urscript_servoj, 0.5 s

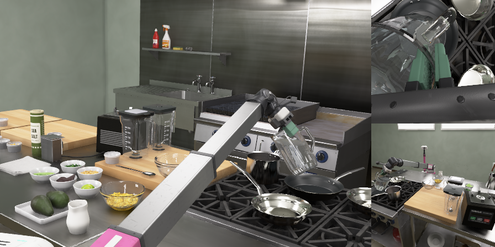R joints 83 107 388 400 -44 -91 25, -31 -1313 250, -66 -27 -70, -71 51 48, 9. Camera -754 359 655, 60 -77 -21, -79 -62 3
servoj([1.4510, 1.8744, 0.388, 0.400, -0.7657, -1.5913, 0.4318])
rq_move(230)

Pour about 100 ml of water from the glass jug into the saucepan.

servoj([1.4894, 1.9137, 0.391, 0.404, -0.5468, -1.6227, 0.4580])
rq_move(255)
